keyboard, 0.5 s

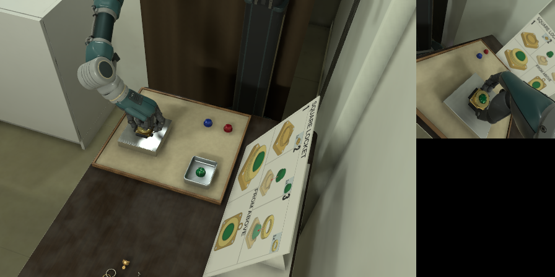R -146 841 752, -1 100 0, 100 1 -8, 50, tips 15 15 124, 24 79 126, 6 79 125, -10 40 66, -21 39 59. Base. Camera 901, 3 77 64, 100 -4 0

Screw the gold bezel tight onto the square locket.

> d1 f1 i1 q36 l1
